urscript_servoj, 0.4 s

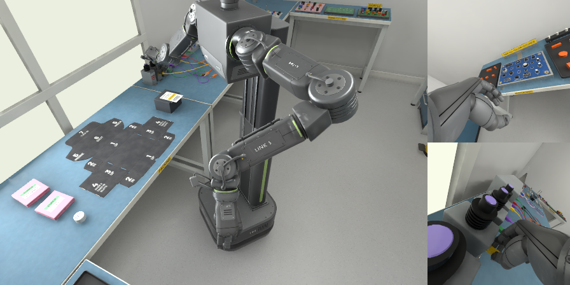R joints 28 32 89 43 -63 -57 72, 177 -753 862, 5 -6 -100, -76 -65 0, 5, tips 10 30 104, 19 47 105, 5 48 104, -9 36 47, -18 35 43. L joints 58 99 -88 113 39 -63 112, 358 560 1032, 9 -2 -100, -29 -96 0, 26, tips 13 -20 104, 20 -59 106, 5 -59 105, -8 -34 56, -18 -33 50. Torso joints 882. Base. Camera 486 861 1677, -28 -68 -68, -91 41 -4
servoj([0.4887, 0.5610, 1.5606, 0.7480, -1.1005, -0.9922, 1.2643]) # right
rq_move(239) # right
set_thumb([0.010, 0.030, 0.104]) # right
set_index([0.019, 0.047, 0.105]) # right
set_middle([0.005, 0.048, 0.104]) # right
set_ring([-0.009, 0.036, 0.047]) # right
set_little([-0.018, 0.035, 0.043]) # right
servoj([1.0176, 1.7283, -1.5439, 1.9792, 0.6874, -1.0998, 1.9530]) # left
rq_move(174) # left
set_thumb([0.013, -0.020, 0.104]) # left
set_index([0.020, -0.059, 0.106]) # left
set_middle([0.005, -0.059, 0.105]) # left
set_ring([-0.008, -0.034, 0.056]) # left
set_little([-0.018, -0.033, 0.050]) # left
set_torso([0.882])
set_base([0.000, 0.000, 0.0000])

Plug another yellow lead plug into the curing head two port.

servoj([0.4946, 0.5913, 1.5434, 0.6742, -1.1177, -0.9804, 1.3156]) # right
rq_move(255) # right
set_thumb([0.021, 0.073, 0.073]) # right
set_index([0.015, 0.024, 0.093]) # right
set_middle([0.003, 0.024, 0.088]) # right
set_ring([-0.008, 0.036, 0.047]) # right
servoj([1.0186, 1.7239, -1.5419, 1.9789, 0.6880, -1.1061, 1.9524]) # left
set_base([0.000, 0.000, 0.0007])
